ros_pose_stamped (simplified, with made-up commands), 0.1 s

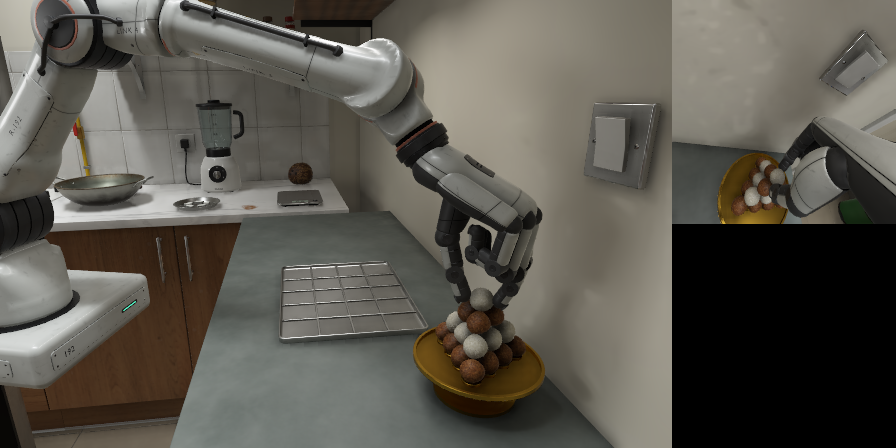R 829 -59 153, 0 0 -100, 97 -24 0, 12, tips 22 43 177, 22 89 179, 9 63 91, -14 60 81, -31 59 74. Base. Camera 727 -586 397, -16 94 -29, 99 16 -2
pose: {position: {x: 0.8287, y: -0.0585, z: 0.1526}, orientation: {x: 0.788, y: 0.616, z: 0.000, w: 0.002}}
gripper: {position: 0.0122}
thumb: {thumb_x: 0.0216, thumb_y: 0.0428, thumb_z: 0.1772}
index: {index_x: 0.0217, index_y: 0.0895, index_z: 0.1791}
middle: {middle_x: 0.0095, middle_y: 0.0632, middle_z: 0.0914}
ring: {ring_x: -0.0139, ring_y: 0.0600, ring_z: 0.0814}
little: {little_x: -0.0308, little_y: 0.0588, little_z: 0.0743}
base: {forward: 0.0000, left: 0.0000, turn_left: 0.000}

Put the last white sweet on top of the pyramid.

pose: {position: {x: 0.8281, y: -0.0587, z: 0.1523}, orientation: {x: 0.788, y: 0.615, z: 0.001, w: 0.002}}
gripper: {position: 0.0131}
thumb: {thumb_x: 0.0215, thumb_y: 0.0418, thumb_z: 0.1772}
index: {index_x: 0.0217, index_y: 0.0901, index_z: 0.1788}
middle: {middle_x: 0.0094, middle_y: 0.0632, middle_z: 0.0913}
ring: {ring_x: -0.0140, ring_y: 0.0603, ring_z: 0.0811}
little: {little_x: -0.0304, little_y: 0.0588, little_z: 0.0744}
base: {forward: -0.0001, left: 0.0000, turn_left: 0.000}
